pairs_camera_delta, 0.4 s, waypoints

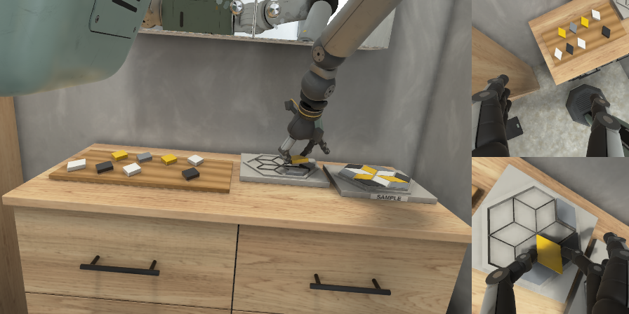R 168 -3 917, -8 71 70, 87 -29 40, 36, tips 0 -30 145, 23 87 140, 0 24 146, -23 92 138. L -482 -235 581, 6 75 66, 85 31 -42, 126, tips 0 76 145, 23 -74 147, 0 -74 147, -23 -74 147. Base. Camera 315, 7 -95 -29

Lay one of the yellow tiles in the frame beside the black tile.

R: position x=+1 y=+10 z=+5 rotation rx=+0.5 ry=-1.0 rz=-0.1 grip=-15 thumb thumb_x=+0 thumb_y=+5 thumb_z=-1 index index_x=+0 index_y=+0 index_z=+0 middle middle_x=+0 middle_y=-7 middle_z=-2 ring ring_x=+0 ring_y=+3 ring_z=-2 | L: position x=+0 y=+0 z=+0 rotation rx=+0.0 ry=+0.0 rz=-0.1 | base forward=+0 left=+0 turn_left=+0.0
